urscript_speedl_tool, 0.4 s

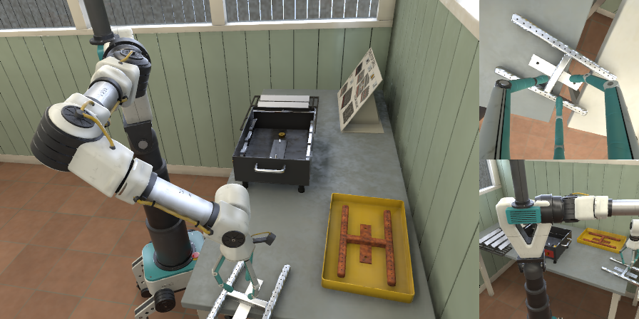R -62 827 598, 0 100 0, -42 0 -91, 50, tips 0 -32 200, 27 15 200, -27 16 199. Base. Camera 908, -5 57 82, 100 9 0

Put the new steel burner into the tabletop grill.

speedl(in_tool([0.009, -0.004, 0.102, 0.00, 0.00, 0.00]), a=5)
rq_move(181)
set_thumb([0.000, 0.000, 0.000])
set_index([0.000, 0.000, 0.000])
set_middle([0.000, 0.000, 0.000])
set_base([0.000, 0.000, 0.000])
